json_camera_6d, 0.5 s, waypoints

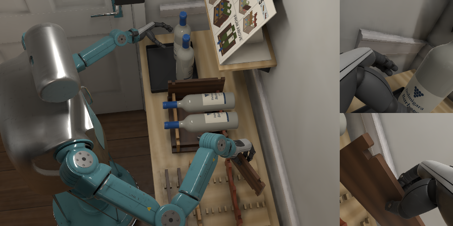R 258 171 1525, 20 68 70, 85 -48 22, 7, tips 15 37 124, 24 59 125, 6 59 125. L -15 -339 1924, 88 41 24, -28 85 -44, 87, tips 15 4 124, 21 -98 126, 4 -98 125. Base. Camera 1671, 0 -46 -89
{"right": {"position": [0.258, 0.171, 1.525], "rotation": [-0.489, -0.552, 0.675, 0.848, -0.483, 0.220], "gripper": 0.007, "thumb": [0.015, 0.037, 0.124], "index": [0.024, 0.059, 0.125], "middle": [0.006, 0.059, 0.125]}, "left": {"position": [-0.015, -0.339, 1.924], "rotation": [0.387, -0.320, -0.865, -0.278, 0.854, -0.440], "gripper": 0.087, "thumb": [0.015, 0.004, 0.124], "index": [0.021, -0.098, 0.126], "middle": [0.004, -0.098, 0.125]}, "base": [0.000, 0.000, 0.000]}

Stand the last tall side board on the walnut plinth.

{"right": {"position": [0.192, 0.090, 1.547], "rotation": [-0.772, -0.318, 0.550, 0.563, -0.743, 0.361], "gripper": 0.000, "thumb": [0.016, 0.048, 0.121], "index": [0.023, 0.053, 0.124], "middle": [0.006, 0.053, 0.122]}, "left": {"position": [-0.015, -0.340, 1.924], "rotation": [0.387, -0.319, -0.865, -0.277, 0.855, -0.439], "gripper": 0.088, "thumb": [0.015, 0.005, 0.124], "index": [0.021, -0.099, 0.126], "middle": [0.004, -0.097, 0.125]}, "base": [0.000, 0.000, 0.000]}
